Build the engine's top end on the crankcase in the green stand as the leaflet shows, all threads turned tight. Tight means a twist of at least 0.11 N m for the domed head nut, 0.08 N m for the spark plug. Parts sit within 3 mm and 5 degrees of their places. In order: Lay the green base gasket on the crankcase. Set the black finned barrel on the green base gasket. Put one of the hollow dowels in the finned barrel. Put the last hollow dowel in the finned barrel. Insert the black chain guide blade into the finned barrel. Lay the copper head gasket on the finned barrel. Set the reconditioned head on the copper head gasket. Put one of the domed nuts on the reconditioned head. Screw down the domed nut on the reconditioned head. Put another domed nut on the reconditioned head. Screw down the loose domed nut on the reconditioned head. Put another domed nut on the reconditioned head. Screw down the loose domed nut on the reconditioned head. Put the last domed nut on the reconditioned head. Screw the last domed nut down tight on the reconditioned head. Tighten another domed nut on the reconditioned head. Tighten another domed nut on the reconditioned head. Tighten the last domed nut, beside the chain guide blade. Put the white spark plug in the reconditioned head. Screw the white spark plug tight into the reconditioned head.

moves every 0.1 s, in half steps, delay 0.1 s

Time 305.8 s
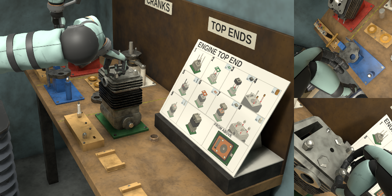C526 R477619536500600499586501552007t515524590i516552592m505537554e462565450 L419606601519591462542458419032t513484605i520439605m505438605e352541623

R499496502503390499500t500499500i500503500m500500501
R499496502502390501500i499502500m500500504
R497498501502390501500m500500505
R497498501502392501500t500505500i499496500m500500507
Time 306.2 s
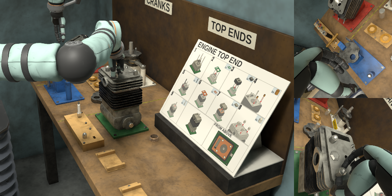C526 R477619537501600498519501598011t514522590i516555591m505537556e461572442 L419606601519591462542458419032t513484605i520439605m505438605e352541623

R496496502502390501500
R493496503502390501500i500496500
R493496503500390500500t500502500i500501500
R496496500500440500500t500502500
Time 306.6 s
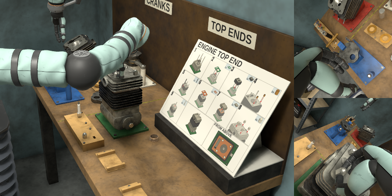C526 R477619537500600500440500580005t514527590i515552592m505536562e462580455 L419606601519591462542458419032t513484605i520439605m505438605e352541623

R497496498498530499500t500499499i500497499
R499498494498590499500t500503498i501493498m500500498
R500496493501608498500t501507496i502490496m500500497
R499496494501610498500e495462429
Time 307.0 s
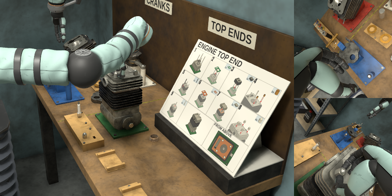C526 R477619538500600499445501583005t514526590i515551591m505536562e462580453 L419606602519591462542458419032t513484605i520439605m505438605e352541623

R500498496501610498500t501507497i502491496m500500497
R499498494503610499500
R496498495503608499500m500500497
R496498495500608500500
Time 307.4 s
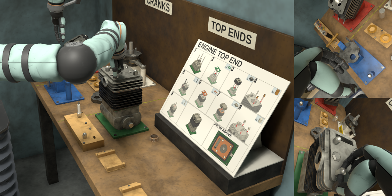C526 R478619537500600499525501597003t515528590i516550591m505537558e461570442 L419606602519591462542458419032t513484605i520439605m505438605e352541623

R495496497500610500500m500500497
R497496498501610498500
R497496498501610498500
R497496498499610497500m500501498
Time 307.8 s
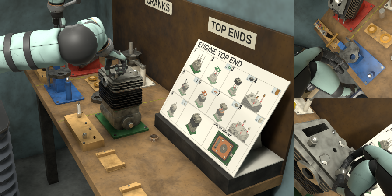C526 R477619536499600500588501547003t515527590i517550591m505537555e461562451 L419606601519591462542458419032t513484605i520439605m505438605e352541623

R496496500499610497500
R498496499499586497500
R498494499499540497500
R498494499498512499500
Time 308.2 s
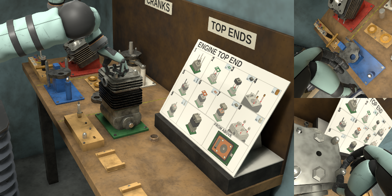C526 R477619536500600501596500473004t514527590i517549591m505538553e458553470 L419606602519591462542458419032t513484605i520439605m505438605e352541623

hold
Rt502509497i500490495m500500499
R501496498t501505499i500495498
R501498498t499500500i501500500m500500501
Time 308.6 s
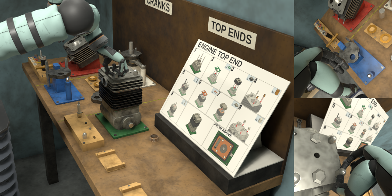C526 R477619536500600500595500468004t514527590i516549592m505538553e457552472 L419606601519591462542458419032t513484605i520439605m505438605e352541623

R501500498500478500500t500499500i501501500m500500501
R501500498500440500500t500498500i501502500
R502500497500414500500t500498500i500503500
R502498497500404500500t500497499i500503499
